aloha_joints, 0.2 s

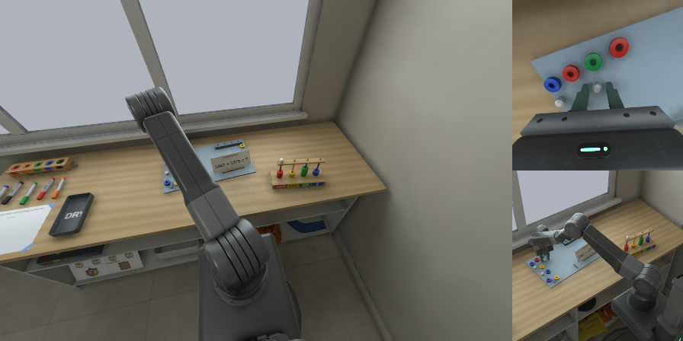R joints -25 73 47 0 60 32, 707 233 30, 0 0 -100, -11 -99 0, 32. Torso joints 485. Base. Head -11 49. Camera -90 -14 764, 64 -13 -76, -20 -98 0
[-0.441, 1.273, 0.823, 0.000, 1.046, 0.556, 0.29, 0.485, 0.000, 0.000, 0.000, -0.200, 0.854]

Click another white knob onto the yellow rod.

[-0.441, 1.282, 0.823, 0.000, 1.036, 0.556, 0.29, 0.485, 0.000, 0.000, 0.000, -0.200, 0.854]
